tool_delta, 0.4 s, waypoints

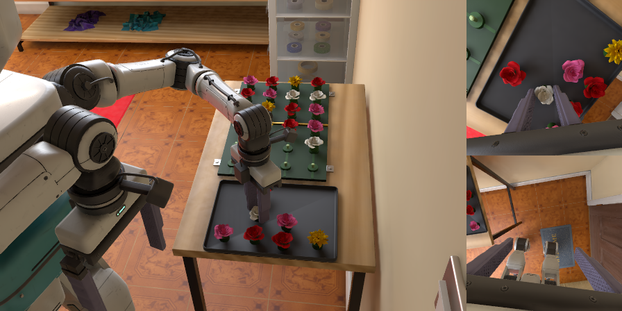R -192 589 421, 0 100 0, -44 0 -90, 128. L -6 858 783, 0 100 0, 52 0 -85, 38. Base. Camera 889, -5 66 75, 100 7 0

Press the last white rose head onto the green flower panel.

L502498469500500500493 B500500500
